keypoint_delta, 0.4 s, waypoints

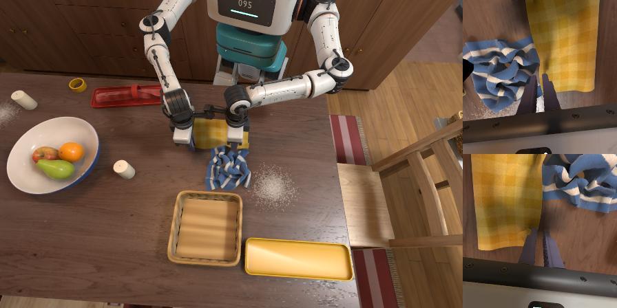R -139 725 375, 0 100 0, -5 0 -100, 14. L 23 713 375, 0 100 0, 6 0 100, 12. Base. Camera 754, 2 90 43, 100 -2 0

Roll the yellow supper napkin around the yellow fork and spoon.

R500500493499500499499500499 L499498494501499504501499495 B500500500
